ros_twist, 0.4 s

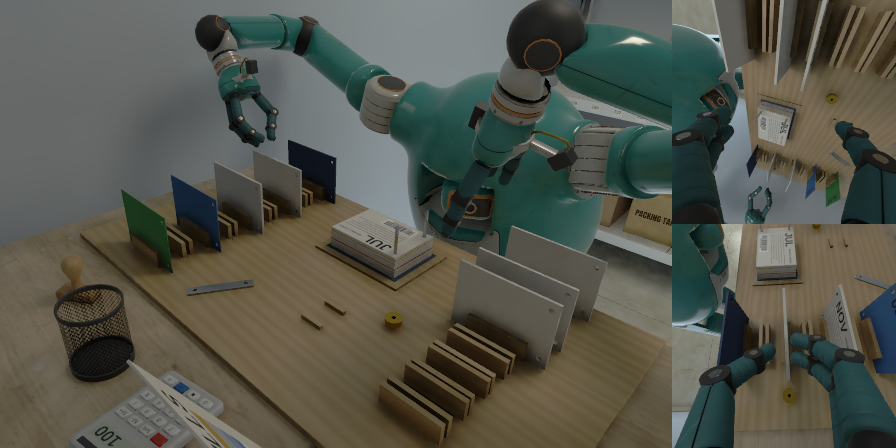R 345 -341 155, 0 65 -76, 100 1 0, 16, tips 0 -18 145, 12 15 146, -12 15 146. L 386 174 214, -22 -32 -92, 96 9 -26, 115, tips 0 67 145, 12 -65 147, -12 -65 147. Base. Camera 962 488 512, -62 -62 -48, -71 70 2

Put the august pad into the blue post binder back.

right_twist: {linear: {x: 0.006, y: 0.000, z: -0.073}, angular: {x: 0.00, y: 0.00, z: 0.00}}
right_gripper: {position: 0.017}
right_thumb: {thumb_x: 0.000, thumb_y: 0.000, thumb_z: 0.000}
right_index: {index_x: 0.000, index_y: 0.000, index_z: 0.000}
right_middle: {middle_x: 0.000, middle_y: 0.000, middle_z: 0.000}
left_twist: {linear: {x: -0.002, y: -0.053, z: 0.002}, angular: {x: 0.09, y: -0.31, z: 0.00}}
left_gripper: {position: 0.116}
left_thumb: {thumb_x: 0.000, thumb_y: 0.000, thumb_z: 0.000}
left_index: {index_x: 0.000, index_y: 0.000, index_z: 0.000}
left_middle: {middle_x: 0.000, middle_y: 0.000, middle_z: 0.000}
cmd_vel: {linear: {x: 0.000, y: 0.000}, angular: {z: 0.000}}
